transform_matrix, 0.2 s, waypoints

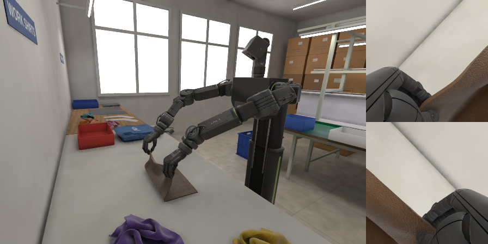R 686 -148 111, 7 0 -100, 99 8 7, 0, tips 14 37 102, 19 50 105, 4 49 104, -11 45 102, -23 46 92. L 685 110 110, 8 0 -100, -99 8 -8, 0, tips 15 -36 103, 18 -48 105, 4 -48 105, -10 -43 102, -23 -45 92. Base. Camera 981 732 514, -48 -84 -24, -87 49 3
right matrix: -0.084 0.994 0.074 0.686 0.996 0.084 0.002 -0.148 -0.005 0.074 -0.997 0.111; gripper: 0.000; thumb: 0.014 0.037 0.102; index: 0.019 0.050 0.105; middle: 0.004 0.049 0.104; ring: -0.011 0.045 0.102; little: -0.023 0.046 0.092
left matrix: -0.084 -0.994 0.076 0.685 -0.996 0.084 -0.001 0.110 -0.005 -0.076 -0.997 0.110; gripper: 0.000; thumb: 0.015 -0.036 0.103; index: 0.018 -0.048 0.105; middle: 0.004 -0.048 0.105; ring: -0.010 -0.043 0.102; little: -0.023 -0.045 0.092
base: 0.000 0.000 0.000

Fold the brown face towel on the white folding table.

right matrix: -0.067 0.985 0.161 0.662 0.998 0.066 0.010 -0.141 -0.001 0.161 -0.987 0.108; thumb: 0.015 0.048 0.096; index: 0.017 0.039 0.101; middle: 0.003 0.046 0.102; ring: -0.011 0.046 0.102; little: -0.023 0.047 0.092
left matrix: -0.102 -0.981 0.164 0.666 -0.995 0.101 -0.017 0.115 0.000 -0.165 -0.986 0.107; thumb: 0.015 -0.051 0.096; index: 0.017 -0.038 0.101; middle: 0.004 -0.044 0.103
